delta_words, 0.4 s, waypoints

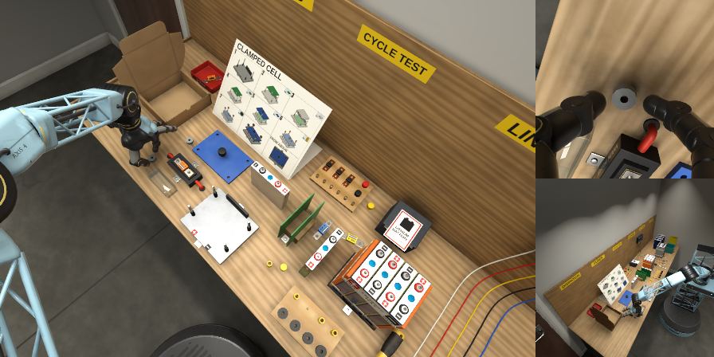R -378 893 538, 0 100 -1, 34 1 94, 36, tips 0 -31 176, 30 124 157, 0 29 178, -30 124 157. Base. Camera 1712, 4 89 45, 100 -4 0

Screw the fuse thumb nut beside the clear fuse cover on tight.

R down 13 tipaway 0 open 1t500500500i500499501m500499501r500500500 B500500500
